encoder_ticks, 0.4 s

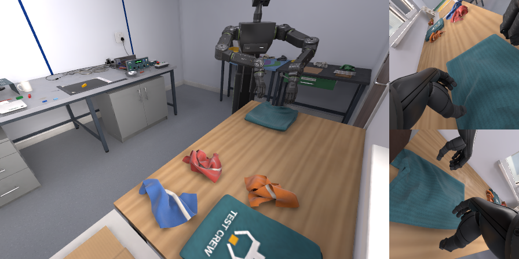R joints 72 21 -93 86 44 -67 47, 568 -32 911, -5 -24 -97, 91 40 -14, 61, tips 12 3 105, 18 76 106, 3 76 105, -11 76 102, -23 77 91. L joints 79 28 -101 66 72 -45 30, 646 139 903, -13 5 -99, -94 31 14, 45, tips 13 -10 105, 18 -68 105, 4 -68 105, -11 -69 102, -23 -71 92. Torso joints 791. Base. Camera 1817 -367 1412, -84 -8 -54, -8 100 -3
2867,2283,995,3024,2553,1283,2585,61,12,3,105,18,76,106,3,76,105,-11,76,102,-23,77,91,2943,2362,897,2802,2866,1540,2392,45,13,-10,105,18,-68,105,4,-68,105,-11,-69,102,-23,-71,92,791,0,0,2048

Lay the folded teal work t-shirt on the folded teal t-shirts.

2838,2287,1056,2922,2570,1305,2687,65,12,0,105,18,77,106,3,77,105,-11,78,102,-24,79,90,2943,2362,897,2802,2866,1539,2392,45,13,-10,105,18,-68,105,4,-69,105,-11,-69,102,-23,-71,92,791,0,0,2048
